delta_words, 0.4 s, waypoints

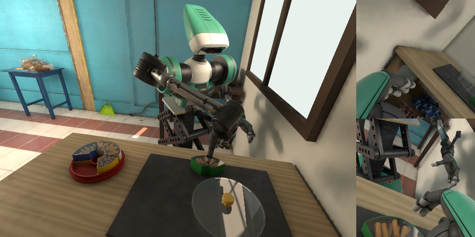R 131 358 467, -11 99 5, 39 0 92, 77, tips 15 1 124, 24 93 125, 6 93 125, -10 40 66, -21 39 60. L 339 451 745, -67 26 -70, -72 0 69, 96, tips 15 12 123, 21 -106 124, 4 -106 125, -13 -107 122, -28 -104 102. Base. Camera 467, 1 44 90, 100 -3 0

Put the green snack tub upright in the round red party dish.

R right 5 down 45 away 13 tipnear 1 ccw 2 tipright 1 close 1t500500500i500500500m500500500r500500499l500500500 L right 0 tipaway 0 B500500500
